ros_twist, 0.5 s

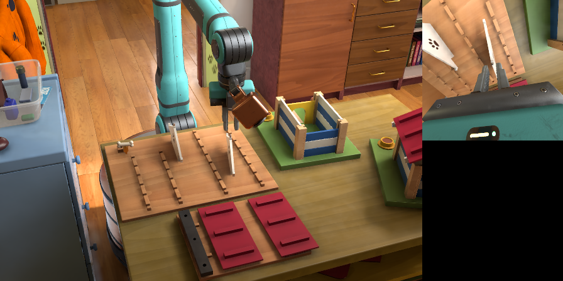R 570 -62 135, 0 0 -100, 41 91 0, 17. Camera 1525 -630 839, -73 39 -56, 47 88 -1

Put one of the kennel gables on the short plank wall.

twist: {linear: {x: 0.002, y: -0.001, z: -0.003}, angular: {x: 0.01, y: 0.00, z: -0.02}}
gripper: {position: 0.017}
